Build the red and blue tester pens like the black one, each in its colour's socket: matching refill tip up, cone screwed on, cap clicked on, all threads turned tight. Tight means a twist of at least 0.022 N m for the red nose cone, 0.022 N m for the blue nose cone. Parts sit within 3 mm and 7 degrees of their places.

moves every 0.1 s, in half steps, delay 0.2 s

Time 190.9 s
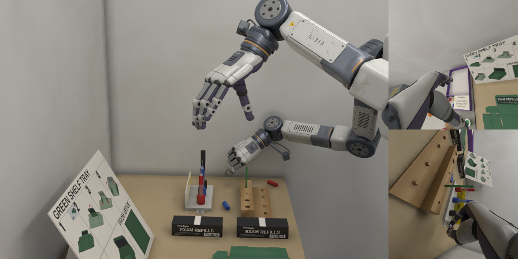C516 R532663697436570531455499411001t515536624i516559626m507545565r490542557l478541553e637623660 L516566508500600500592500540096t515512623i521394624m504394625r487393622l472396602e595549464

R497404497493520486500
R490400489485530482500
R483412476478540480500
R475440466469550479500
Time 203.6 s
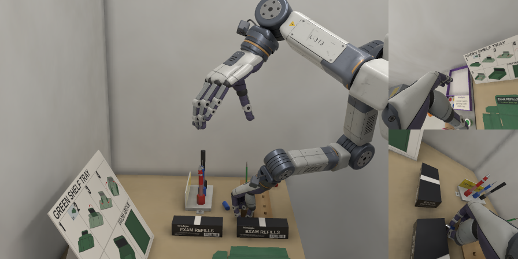C516 R537673620498600501421498562001t515535624i516557625m506544566r491541558l479540553e627629651 L516566508500600500592500540096t515512623i521394624m504394625r487393622l472396602e595549464

R500468500
R500480500
R500490500
R500496500
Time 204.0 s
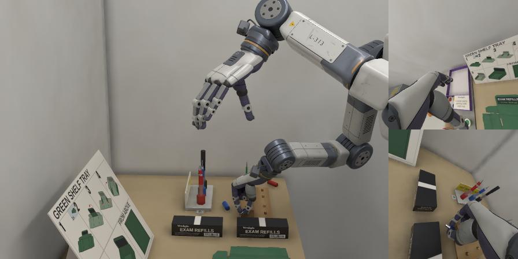C516 R537666620498600501421498562001t515535624i516557625m506544564r490541558l478541552e626629651 L516566508500600500592500540096t515512623i521394624m504394625r487393622l472396602e595549464

hold
hold
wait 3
R495502504500494500500
R489504510500488500500
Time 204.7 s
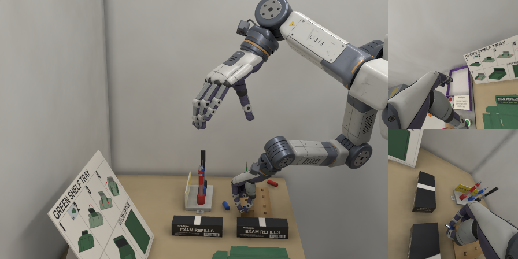C516 R537665620498600501421498562001t515535624i516557625m506544564r490541558l478541552e626629652 L516566508500600500592500540096t515512623i521394624m504394625r487393622l472396602e595549464

R478508521500476500500
R468512530500466500500
R455518541500452500500e481450577
R447522549500444500500e472436589
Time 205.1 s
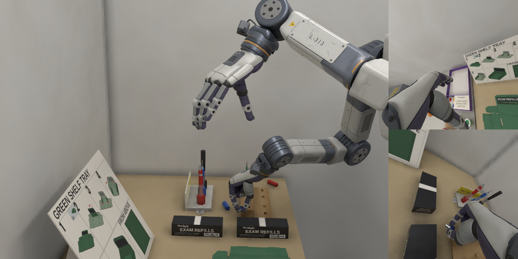C516 R535665622498600501415498553001t515535624i516557625m506544564r490541558l478541552e625627655 L516566507500600500592500540096t515512623i521394624m504394625r487393622l472396602e595549464

R445520549500442500500
R449520548500446500500
R463522534500462500500
R478524521498476501500
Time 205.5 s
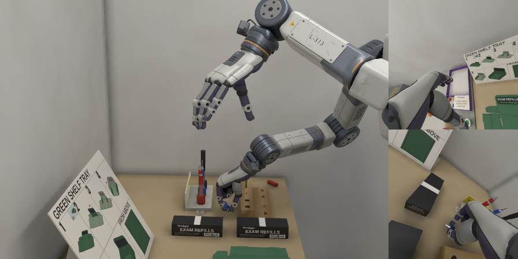C516 R525669631499600501402498521001t515535624i516557625m506544564r490541558l478541552e621617670 L516566508500600500592500540096t515512623i521394624m504394625r487393622l472396602e595549464

R492524507
R499520503
hold
Rt502508498r500501499
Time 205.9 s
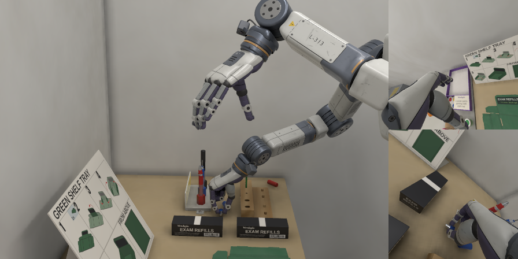C516 R521674635498600500400498507001t515535624i516557625m506544564r490541558l478541552e617610676 L516566508500600500592500540096t515512623i521394624m504394625r487393622l472396602e595549464

hold
hold
Rt501504499i501497499
Rt499500500i500499500
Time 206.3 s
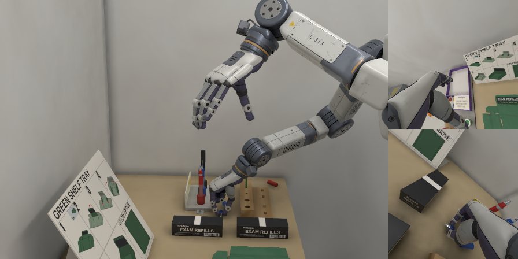C516 R521675635498600500400498507001t516535624i516557625m506544564r490542557l478541552e617611675 L516566508500600500592500540096t515512623i521394624m504394625r487393622l472396602e595549464

Rt500498500i500502500
Rt499496500i499504500
Rt500493500i499507500m500500502r500499502l500500502
Rt500495500i499506500r500500504
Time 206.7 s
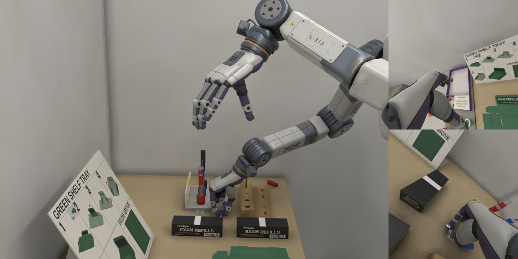C516 R521675634498600500400498507004t515533625i516559626m506544564r490542557l478541552e617611675 L516566508500600500592500540096t515512623i521394624m504394625r487393622l472396602e595549464

Rm500499507r500499504l500498505
hold
Rm500501504r500500502l500500503
Rm500500502r500500502l501500502
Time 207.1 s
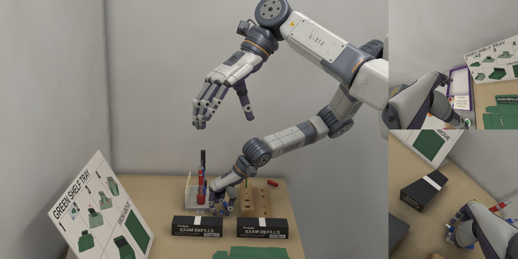C516 R521675634498600500400498507012t515528624i515566626m507543569r490541561l478540556e617611675 L516566508500600500592500540096t515512623i521394624m504394625r487393622l472396602e595549464

Rm500500502r500500502
Rr500500502
Rm500500502r500500502l500500501
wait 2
R500500500504502501500r500499501
R499500498510504499500
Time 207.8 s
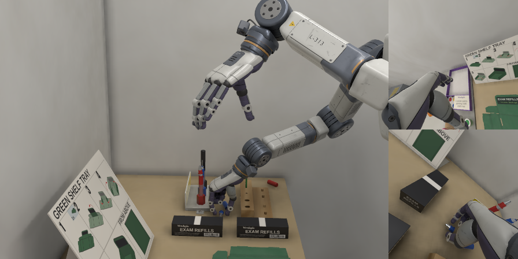C516 R521675634498600500400498507012t515528624i515566626m507543574r490541565l478539559e617611675 L516566508500600500592500540096t515512623i521394624m504394625r487393622l472396602e595549464

R499500496520508497500
R498500494530512496500
R498500494540516494500
R497500492546518492500t500499500i500501500
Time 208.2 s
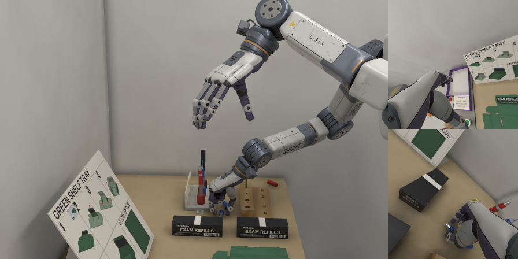C516 R521675635499600506400499509012t515528624i515566626m507543574r490540566l478539559e616613673 L516566508500600500592500540096t515512623i521394624m504394625r487393622l472396602e595549464

R498500494544518493500
R498500494538514495500
R499502498527510497500
R499506498514506497500t500506500i500494500
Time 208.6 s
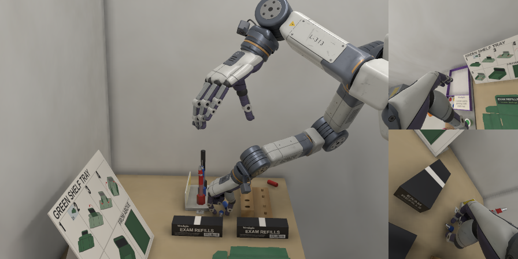C516 R521675634505595532402499519013t515527624i515567626m507543574r490540566l478539559e609620664 L516566508500600500592500540096t515512623i521394624m504394625r487393622l472396602e595549464

R500506500506502498500
Ri501494500
Rt501505500i501494500
R500502500t501505500i501494500
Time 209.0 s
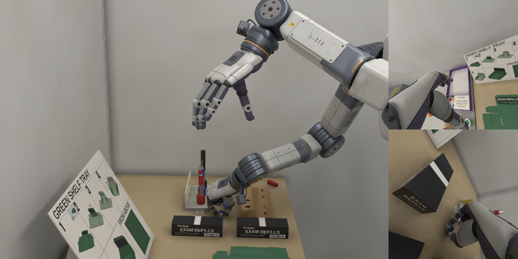C516 R521675634509590543403498524008t514530625i515563626m507543574r490540566l478539559e606623660 L516566508500600500592500540096t515512623i521394624m504394625r487393622l472396602e595549464

Rt501505500i501494500
Rt500502499i500496499
Rt501507498i501493497m500500498r500500499l501500499
Rt501508497i501492496m500500497r500500497l501500497
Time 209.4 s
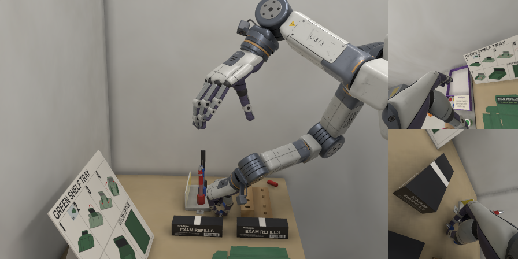C516 R521675634509590543403498524002t514534625i516558627m507543574r490540566l478539559e606623660 L516566508500600500592500540096t515512623i521394624m504394625r487393622l472396602e595549464

Ri501492498m500500497
Rt501509498i501492498m500500497r500500497l500500497
Rt501508498m500500497r500500497
Ri501491497m500500497l500500498
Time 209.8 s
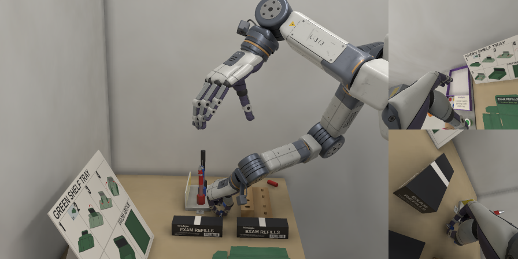C516 R521675634509590543403498524001t514535624i516557626m507543571r490540563l479539557e606623660 L516566508500600500592500540096t515512623i521394624m504394625r487393622l472396602e595549464

Rm500500497r500500497l501501498
R500500500m500500497r500501498
R500494500m500500497r500501498l500501498
R501484502e494492508
R501470502t501506498i501494498m500501499r500501499e494490513
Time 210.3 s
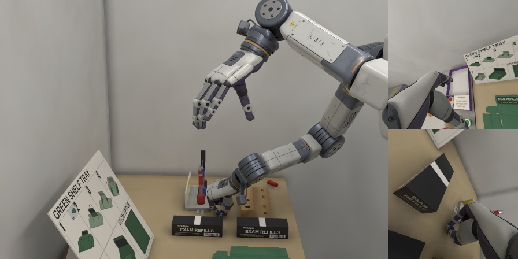C516 R521675634509590543403498524001t514535625i516557626m507544567r490540559l479540554e606623660 L516566508500600500592500540096t515512623i521394624m504394625r487393622l472396602e595549464

R500462500t501505499m500500501r500501500l500500501e492490513
R500458500i501495498m500500502r500501501
R498462501l500500502
R498472501t502507498i501495499m500500502r500500501
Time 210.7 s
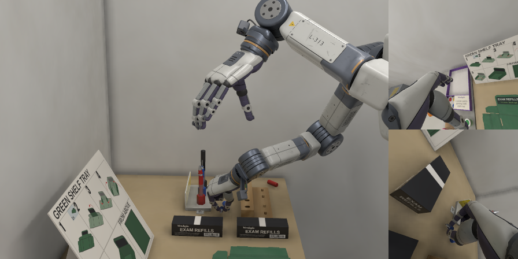C516 R521671634509590543403498524002t514534625i516557626m507544565r490541558l478541553e605621661 L516566508500600500592500540096t515512623i521394624m504394625r487393622l472396602e595549464

R500484500
hold
R500498500t500505499r500500501
hold
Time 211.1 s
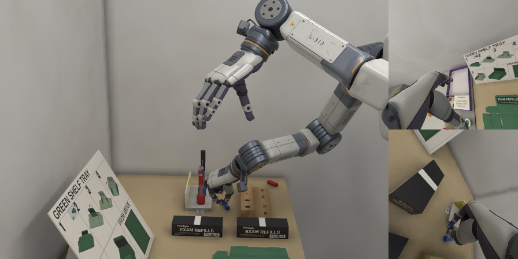C516 R521665634509590543403498524001t515535625i516558626m507544568r490542560l478541554e604620663 L516566508500600500592500540096t515512623i521394624m504394625r487393622l472396602e595549464

hold
hold
hold
hold
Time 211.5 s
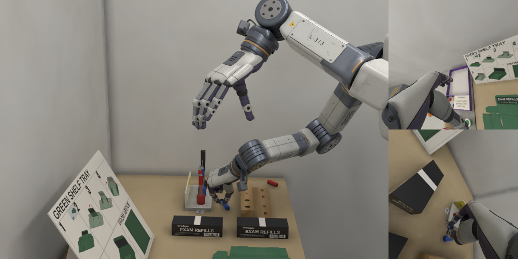C516 R521665634509590543403498524001t515534625i516557626m507544568r490542560l478541555e604620663 L516566508500600500592500540096t515512623i521394624m504394625r487393622l472396602e595549464

R500492500498502501500
R500480500497502503500
R500458500496504506500
R501438502494506508500
R501414502493508511500
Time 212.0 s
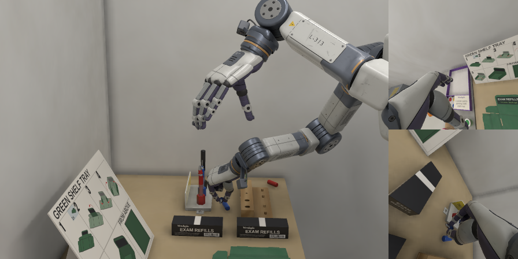C516 R521663634508590542403497525001t515534625i516557626m507544568r490542561l478541555e604620663 L516566508500600500592500540096t515512623i521394624m504394625r487393622l472396602e595549464

R501400504488512515500
R497402516482518526500e512490515
R494418532473526537500e534496513
R491448546467532546500e559506504
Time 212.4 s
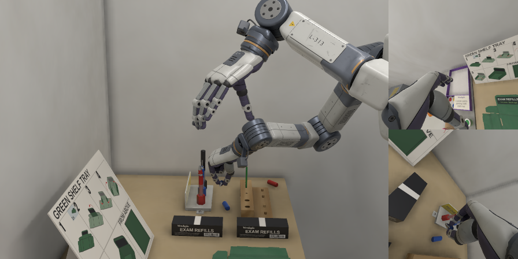C516 R521647635503593536405491531001t515534625i516557626m507544568r490542561l478541555e604619664 L516566508500600500592500540096t515512623i521394624m504394625r487393622l472396602e595549464

R491472552462536550500e575520490
R489488553462538550500e581526477
R487494553461538552500e579530465
R487498552463538551500e574532452
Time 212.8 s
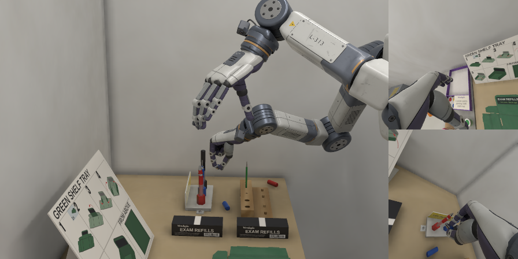C516 R519637642481597517419474553001t515534625i516557626m507544568r490542561l478541555e613620665 L516566508500600500592500540096t515512623i521394624m504394625r487393622l472396602e595549464

R488500551463538551500e568534442
R490502548461538552500e559536432
R490506548462538554500e549536423
R491510546462538554500
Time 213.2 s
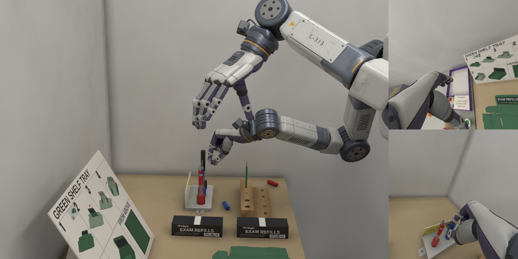C516 R515636651452588502446468578001t515534625i516557626m507544568r490542561l478541555e627625658 L516566508500600500592500540096t515512623i521394624m504394625r487393622l472396602e595549464

R490510544463538551500t501506498i501493498e525530421
R490512542463538551500t501507498i501492497m500500499r499500499e514518450
R487512541463538551500t501506498i501494498e503508478
R488514536464534549500e498504488
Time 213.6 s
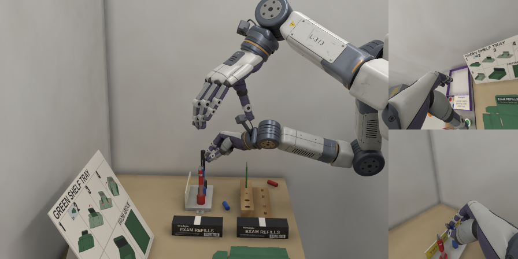C516 R512637660425567498476477594001t515534625i516557626m507544568r490542560l478541555e635632643 L516566508500600500592500540096t515512623i521394624m504394625r487393622l472396602e595549464

R490512531469530543500m499500501e492504490
R493508522477522531500e491504493
R495504515484516521500e492504494
Re495502498
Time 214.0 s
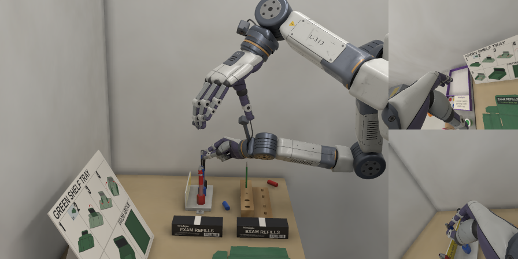C516 R510639667409542504502495600001t515534624i516557626m506544568r490541560l478541555e635633640 L516566508500600500592500540096t515512623i521394624m504394625r487393622l472396602e595549464

hold
hold
R500500500500500500500
R500500500
hold
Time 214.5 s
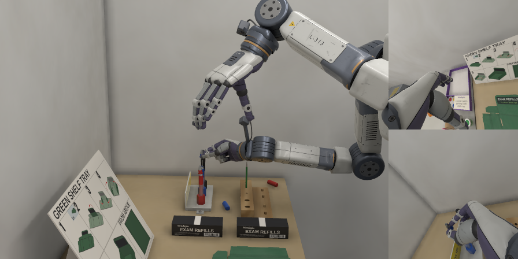C516 R509639668407536506507500600001t515534624i516557626m506544568r490541560l478541555e633633639 L516566508500600500592500540096t515512623i521394624m504394625r487393622l472396602e595549464

hold
R501506502499500503500
R501512504498500505500
R501524504
R501530502
R500534500e501504491
